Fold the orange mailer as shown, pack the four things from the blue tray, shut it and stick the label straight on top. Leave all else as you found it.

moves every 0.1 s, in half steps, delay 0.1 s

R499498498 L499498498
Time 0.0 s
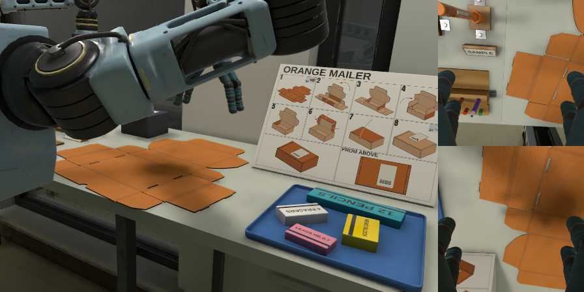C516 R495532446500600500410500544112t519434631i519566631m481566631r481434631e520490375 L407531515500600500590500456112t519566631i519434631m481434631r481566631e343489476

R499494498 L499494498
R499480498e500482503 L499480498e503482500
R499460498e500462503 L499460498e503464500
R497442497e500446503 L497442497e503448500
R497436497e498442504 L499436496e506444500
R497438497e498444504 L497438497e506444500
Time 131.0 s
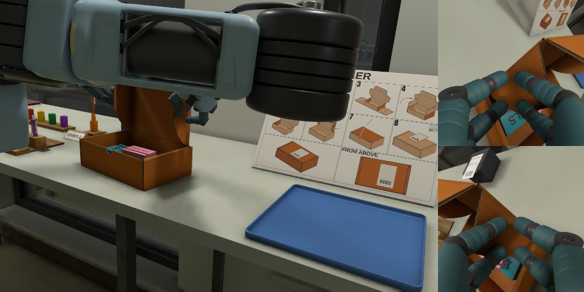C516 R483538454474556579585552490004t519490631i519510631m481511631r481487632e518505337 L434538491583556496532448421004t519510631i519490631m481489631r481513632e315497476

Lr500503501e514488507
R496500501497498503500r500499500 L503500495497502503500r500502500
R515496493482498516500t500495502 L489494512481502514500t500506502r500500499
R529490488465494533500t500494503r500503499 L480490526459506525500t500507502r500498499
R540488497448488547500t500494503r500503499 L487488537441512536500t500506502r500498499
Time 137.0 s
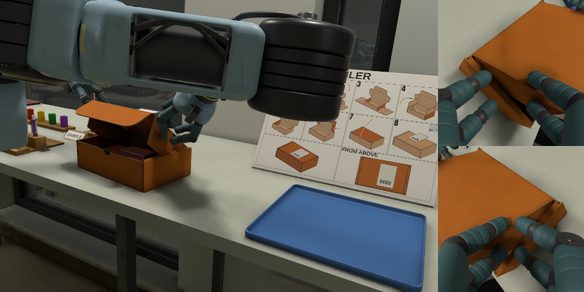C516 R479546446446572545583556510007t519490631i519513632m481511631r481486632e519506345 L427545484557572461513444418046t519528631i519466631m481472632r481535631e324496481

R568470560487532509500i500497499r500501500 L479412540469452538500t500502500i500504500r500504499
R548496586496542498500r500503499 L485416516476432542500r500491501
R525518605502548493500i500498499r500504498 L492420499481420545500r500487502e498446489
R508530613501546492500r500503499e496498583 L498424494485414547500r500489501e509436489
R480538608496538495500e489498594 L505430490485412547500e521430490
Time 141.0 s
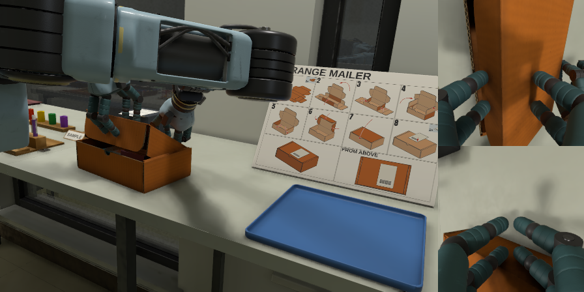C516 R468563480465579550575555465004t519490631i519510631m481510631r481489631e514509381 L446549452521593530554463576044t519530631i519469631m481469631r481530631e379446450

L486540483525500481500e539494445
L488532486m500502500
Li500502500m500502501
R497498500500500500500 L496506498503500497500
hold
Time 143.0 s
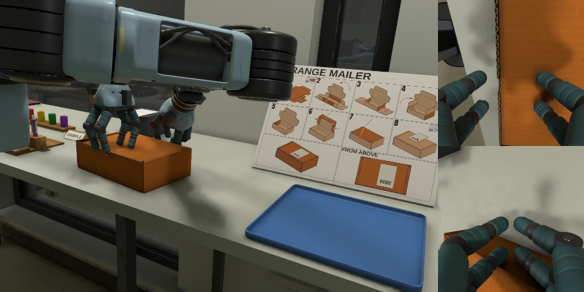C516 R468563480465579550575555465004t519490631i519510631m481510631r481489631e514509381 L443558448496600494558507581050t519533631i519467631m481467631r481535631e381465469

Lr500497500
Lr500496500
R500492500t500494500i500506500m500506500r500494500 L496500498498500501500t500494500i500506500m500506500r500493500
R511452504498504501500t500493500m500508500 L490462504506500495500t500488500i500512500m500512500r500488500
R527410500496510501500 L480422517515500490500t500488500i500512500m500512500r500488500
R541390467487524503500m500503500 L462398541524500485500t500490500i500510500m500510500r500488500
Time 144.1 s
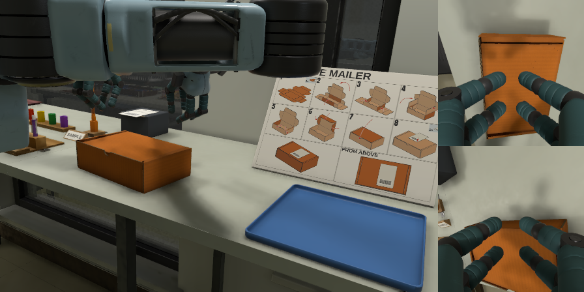C516 R481541462475585547557552437017t519483631i519516631m481517631r481483631e518498366 L431537464511598515556482581008t519513629i519489628m481489628r481512628e358453467

R581476374459526504500 L423436601528498484500r500507503e365564530
R588488376456518504500 L422436602528498484500m500496501e368582528
R592496377453512504500 L422436602528498484500e379582513
R589498383456510504500 L426440598527496485500e395582504
R561500415467506502500 L447458567e431560499
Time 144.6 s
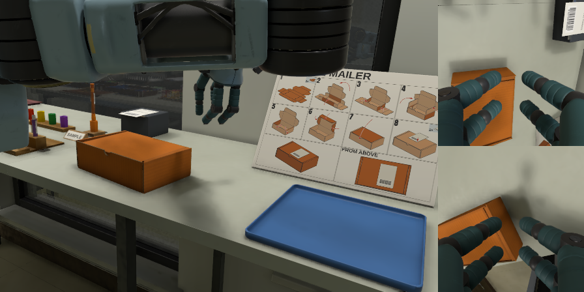C516 R499537436479595525543532416017t519483631i519516631m481517631r481483631e519496348 L415523486524591533551460576020t519519631i519482631m481482631r481518631e329465472

R533500453 L471478536510498496500
hold
hold
R499500498
B499500500
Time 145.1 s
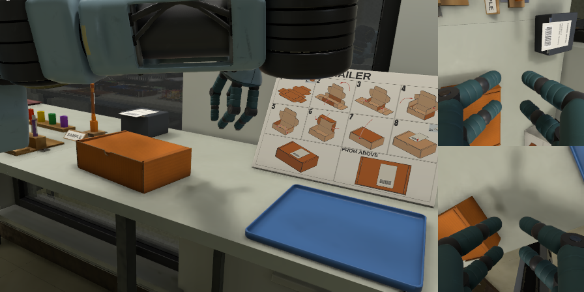C516 R505537427478596515542523412017t519483631i519516631m481517631r481483631e519496344 L411519493526589539549454573020t519519631i519482631m481482631r481518631e320473472

B490501500
B476503501
B463504501
B460504501
B469503500
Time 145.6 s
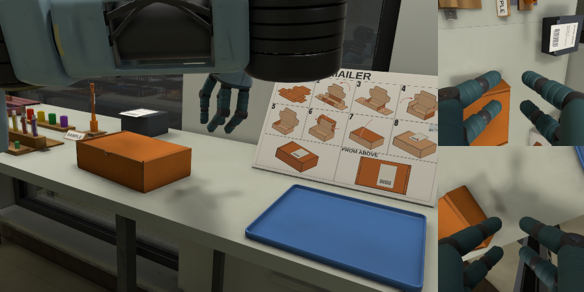C516 R496536417478597515542523412017t519483631i519516631m481517631r481483631e511496333 L402519483526588539549453573020t519519631i519482631m481482631r481518631e311473462

B485502500
hold
hold
hold
hold
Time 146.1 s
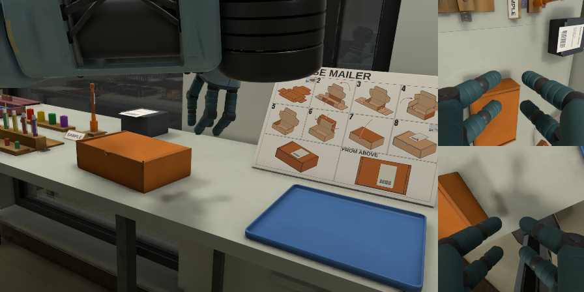C516 R495537416478597514542522412017t519483631i519516631m481517631r481483631e508496332 L401520482525589538549454574020t519519631i519482631m481482631r481518631e309473459

hold
hold
hold
hold
hold
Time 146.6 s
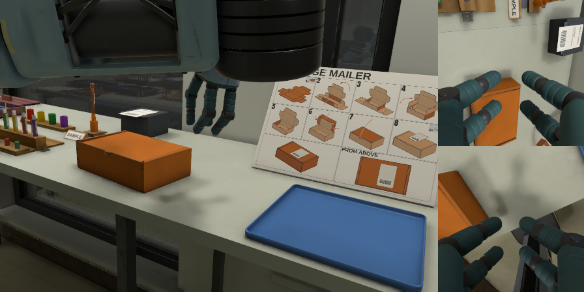C516 R494537415478597514542523412017t519483631i519516631m481517631r481483631e508496331 L400519481526589539549454574020t519519631i519482631m481482631r481518631e309473459

hold
L500500503502500499500
L518514540507498496500
L541530584513496491500
L557542615518494490500
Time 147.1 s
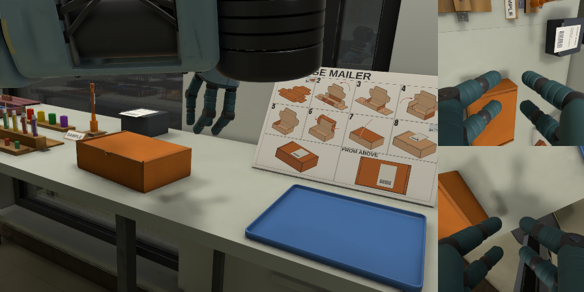C516 R494537415478597515542523412017t519483631i519516631m481517631r481483631e508496331 L403521486527587542548451573021t519519631i519482631m481482631r481518631e312473461

L563546628521492487500e562502531
L563548628522492486500e566506530
L561552625522492486500e566526536
L558564619524494485500
L553576613527494485500
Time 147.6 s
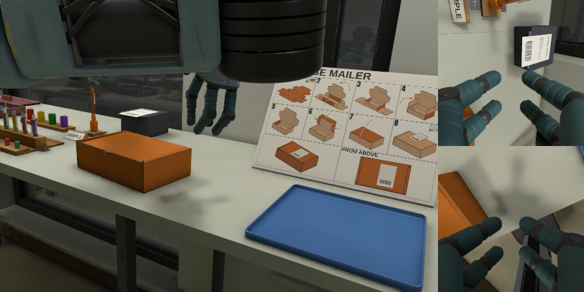C516 R494537415478597515542523412017t519483631i519516631m481517631r481483631e508496331 L417532514531578555539437567021t519519631i519482631m481482631r481518631e325476468

L544598597532496482500
L533608572535496480500
L520584538528500484500
L509546513
L501514502
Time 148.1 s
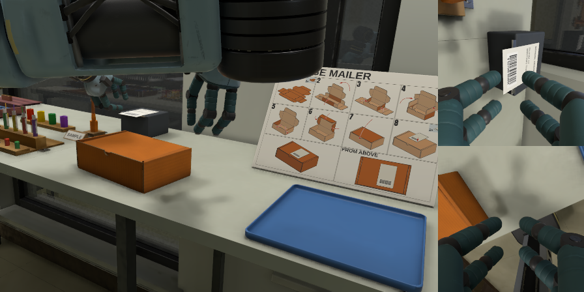C516 R494537415478597514542523412017t519483631i519516631m481517631r481483631e508496331 L424550528538562569530422554021t519519631i519482631m481482631r481518631e334487473

hold
hold
L502514506
L506528510
L509538513
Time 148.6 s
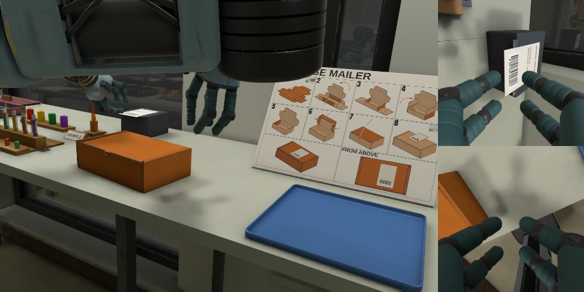C516 R494537415478597514542523412017t519483631i519516631m481517631r481483631e508496331 L425552529538561569530421554021t519519631i519482631m481482631r481518631e335489473

L509540516e529520506
L511534522e530512503
L514526528
L519514534
L519508534
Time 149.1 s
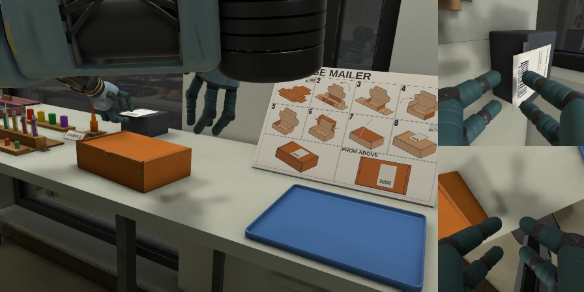C516 R494537415478597514542523412017t519483631i519516631m481517631r481483631e508496331 L427559534538561569530421554021t519519631i519482631m481482631r481518631e340492474

L514502525
hold
L500498503
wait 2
Lt500495500i500505500m500505500r500495500
hold
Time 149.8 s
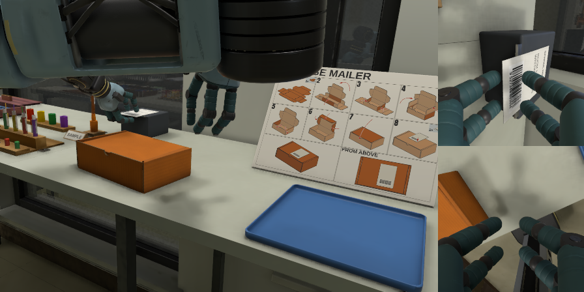C516 R494537415478597514542523412017t519483631i519516631m481517631r481483631e508496331 L430559538538561569530421554021t519519631i519482631m481482631r481518631e344493474

Lt500495500i500505500m500505500r500494500
Lt500495500i500505500m500505500r500494500
Lt500495500i500505500m500505500r500495500
Lt500495500i500505500m500505500r500494500
Lt500495500i500505500m500505500r500494500
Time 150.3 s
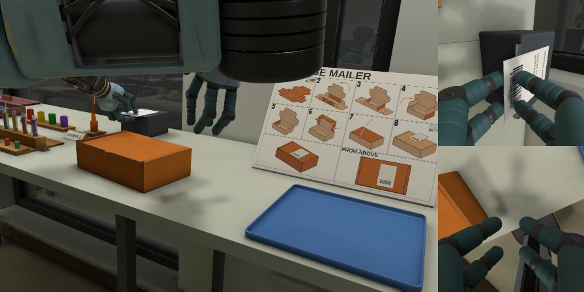C516 R494537415478597514542523412017t519483631i519516631m481517631r481483631e508496331 L430559538538561569530421554005t519510631i519489631m481489631r481510631e344493474

Lt500495500i500506500m500505500r500495500
Lt500499499i500503499m500502499r500497499
Lt500496498i500508496m500507497r500492496
Lt500493496i500512494m500511494r500487493
Lt500491496i500513494m500512494r500486493
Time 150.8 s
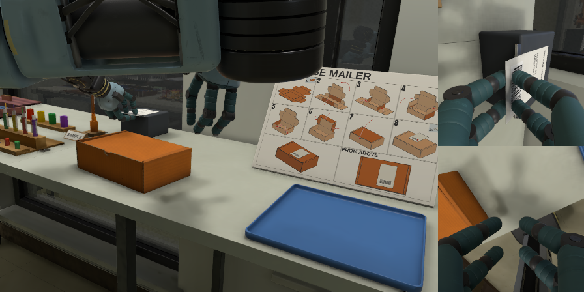C516 R494537415478597514542523412017t519483631i519516631m481517631r481483631e508496331 L430559538538561569530421553000t519508631i519492632m481492631r481508632e344493474

Lt500492496r500486493
L497498497i500511494
hold
hold
L496498495
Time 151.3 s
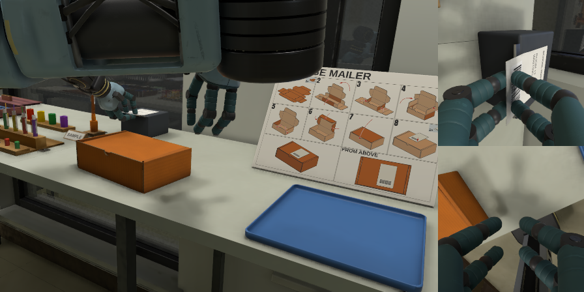C516 R494537415478597514542523412017t519483631i519516631m481517631r481483631e508496331 L430559538538561569529421553000t519507630i519493631m481493630r481507631e344493474

hold
L496496495
L499486498
L500474503
L502464506
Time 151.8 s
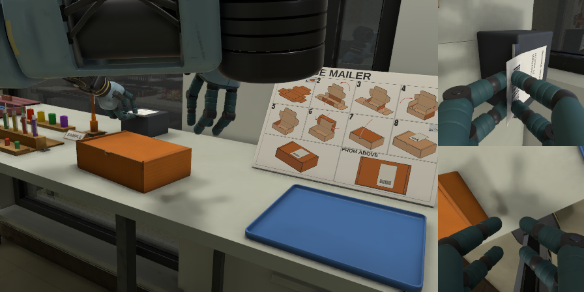C516 R494537415478597514542523412017t519483631i519516631m481517631r481483631e508496331 L430558538538561569529421553000t519507630i519494630m481494630r481507631e344493474

L504454507e499492498
L504420510496502501500i500509496m500508496e497478497
L504390510491500505500
L499364496482500510500
L495360470476500513500
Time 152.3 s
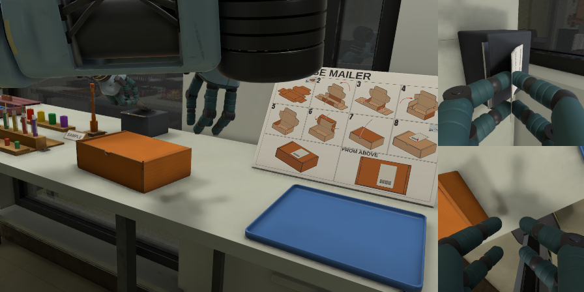C516 R494537415478597514542523412017t519483631i519516631m481517631r481483631e508496331 L431543541537564567531423556000t519507630i519495630m481494630r481506631e343486473

L499382432476504513500
R494500502501496502500 L508414400484504509500
R483508526507482505500 L524458376494506502500
R467518553514464507500 L535490364503504497500e502468487
R457526572519452510500 L542510360509506495500e512474490
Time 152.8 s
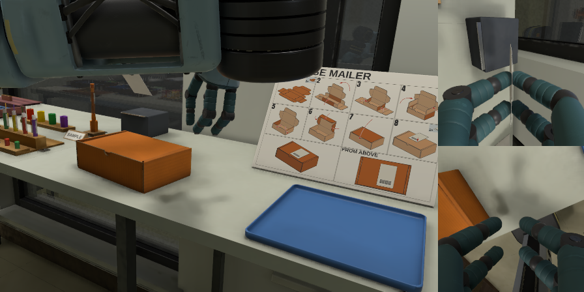C516 R493537416477596515544524413017t519483631i519516631m481517631r481483631e509496332 L432524526534573559537432563000t519507630i519495630m481494630r481506631e340477470

R452528582522446513500 L544518358510506494500e523476490
R450528583522444513500 L543518357510506494500i500508497r500487493e535480491
R449528581523444512500 L543518354509506492500e547482491
R448528580523444512500 L543520354509506492500e559484489
R449528581525444513500 L543524354509506492500e572488485
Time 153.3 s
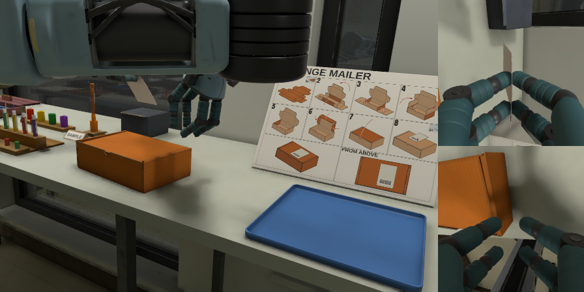C516 R483543434462591516572540444017t519483631i519516631m481517631r481483631e508499351 L442526494540567563536425556000t519507630i519495630m481494630r481506631e347471467

R449528581525444513500 L543530357510506494500e585492482
R452526579522448513500 L541536358510506494500e597498477
R465518554516464510500 L540540360510506494500e604504470
R480508528 L536538368509506492500e605510465
R492502507506494500500 L524528405
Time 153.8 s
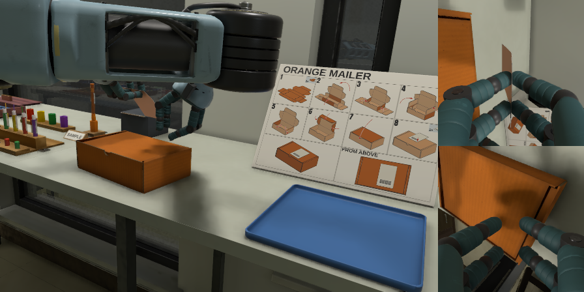C516 R473549450448585512582553478017t519483631i519516631m481517631r481483631e504504367 L451533464546559566534420549000t519507630i519495630m481494630r481506631e368470462

hold
L501504483
hold
hold
hold
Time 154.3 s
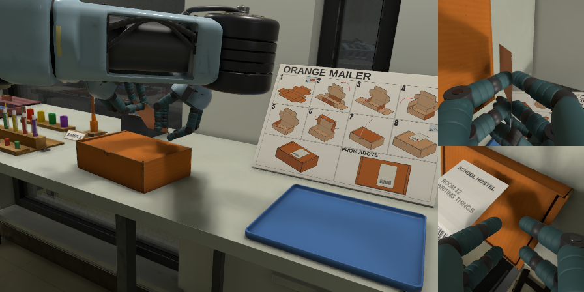C516 R473549450448585513582553480017t519483631i519516631m481517631r481483631e504504367 L454536455548557567533418547000t519507630i519495630m481494630r481506631e373471460

hold
L499498498
R499496498
hold
hold
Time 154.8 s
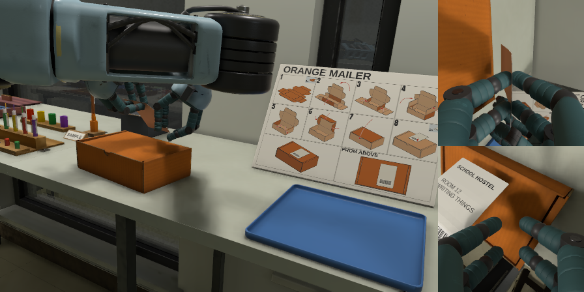C516 R473549450448585513582553480017t519483631i519516631m481517631r481483631e504504366 L454536455548557567533418547000t519507630i519495630m481494630r481506631e373471460

L499498498
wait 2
L495514497
L492532494i500508497m500507498r500487493
L488544489499500498500
L488546486497498500500
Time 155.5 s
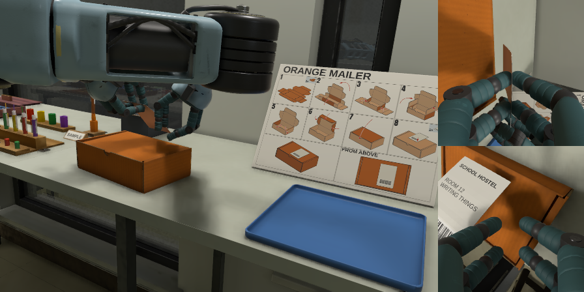C516 R474549450448585513582553480017t519483631i519516631m481517631r481483631e504504366 L454538455548557567533418547000t519507630i519495630m481494630r481506631e373472460

R496498498 L484544482494498502500
R493500501 L484542479491500505500
R478502511 L483542478490500506500
R463504524 L483544480488500508500e507516502
R451504535 L486546483487500509500
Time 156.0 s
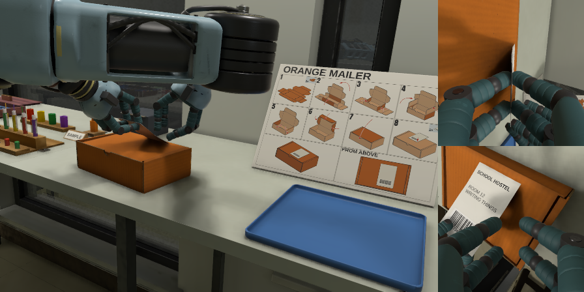C516 R473549451448585513582553480017t519483631i519516631m481517631r481483631e504504367 L451548451546561564535421550000t519507630i519495630m481494630r481506631e376477461

R446506539 L485542486485500510500
R445508540 L491528489488500508500
R445512537
R448520535
R453528528 Lm500508497
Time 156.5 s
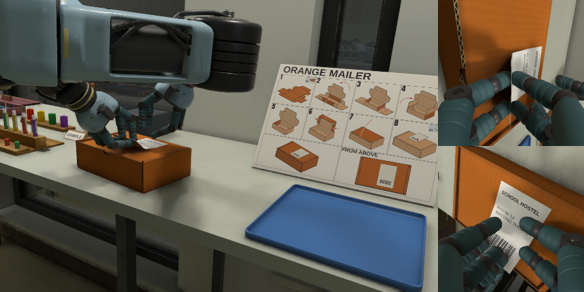C516 R462551459448585512582553480017t519483631i519516631m481517631r481483631e500505376 L449556448542569559539428557000t519507630i519495630m481494630r481506631e377480461

R468532518
R482530507
R493526501
R499524498
hold
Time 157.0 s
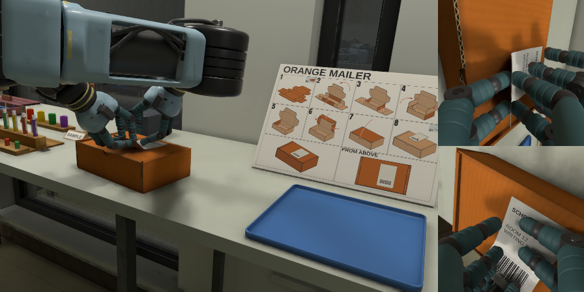C516 R456557463448585513582553480015t519483631i519514630m481514630r481483631e496508380 L449556448542569559539428557000t519507630i519495630m481494630r481506631e377480461

R497514500i500504501m500505502
Ri500507503m500507503
Ri500510503m500509503
Ri500511504m500510504
Ri500512504m500512504 Lt500495498i500507497m500507497r500490495
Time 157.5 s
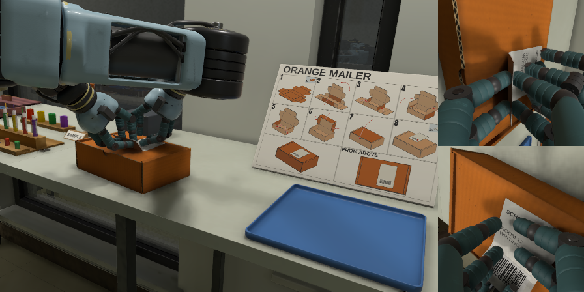C516 R457558463448585513582553480011t519483631i519510628m481511629r481483631e497508380 L449556448542569559539428557000t519506630i519494631m481494631r481506631e377480461

Ri500514504m500513504 Lt500498499i500502499m500502499r500497498
Ri500515505m500514505 L497494497t500501500i500499500m500499500r500501500
Ri500516505m500514505 L497492497t500503500i500497500m500497500r500503500
Ri500516505m500515505 L497492497t500506500i500495500m500495500r500505500
R497512500i500517505m500515505 L495494494t500512501i500487499m500487500r500513500
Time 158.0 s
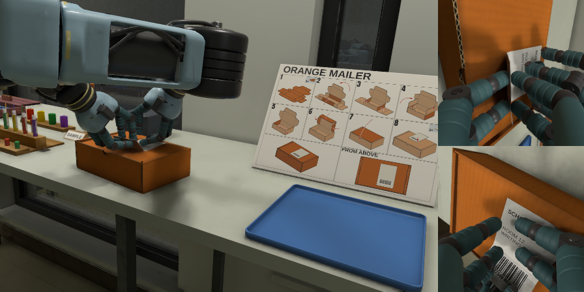C516 R456557463448585513582553480013t519483631i519512629m481513630r481483631e496508380 L449555448542569559539428557002t519508630i519490632m481491631r481508631e377480461

Ri500518505m500516505 L492494491i500487498m500489500
Ri500519505m500517504 L490494488i500490498
L487494485t500503500i500494498
Ri500521505m500519504 L487494485
Ri500522505 Li500498498
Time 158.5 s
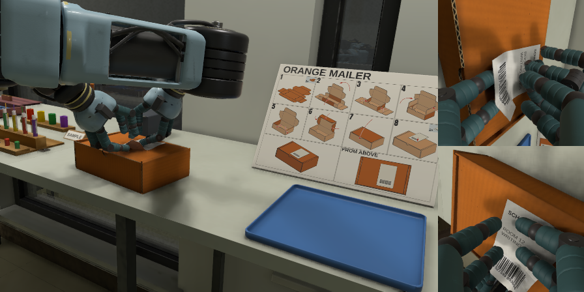C516 R456557463448585513582553480013t519483631i519512630m481513630r481483631e496508380 L448555447543569559539427557026t519519631i519477631m481480631r481520631e377480461

Rm500520504 Li500499498
Ri500523505m500521504 Li500500498m500501500
Ri500524505 Li500501499
Ri500525505m500522504 L496498495500500503500i500502499
Ri500525504m500522504 L497498497502504506500i500503500
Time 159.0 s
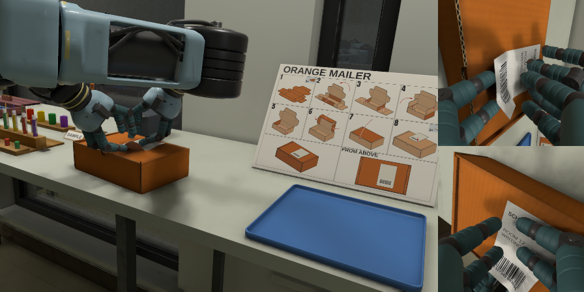C516 R456557463448584513582553480014t519483631i519513630m481514630r481483631e496508380 L447555446543569559539427557027t519520631i519476630m481480631r481520631e377480461

Ri500525504m500522504 L500500500506510510500i500503501
R503518500497500500500i500525504 L499500498508514512500
Ri500526504 L499500498509516513500
Rm500522504 L499500498
hold
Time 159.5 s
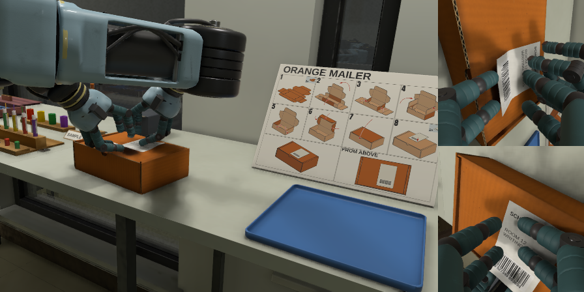C516 R456557463448585514582553481015t519483631i519515631m481516631r481483631e496508380 L447554445542569559548428550024t519520631i519480631m481480631r481520631e377478460

Ri500527504
Rm500523504
Ri500528504
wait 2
Ri500529503 L503502503
Rm500523503
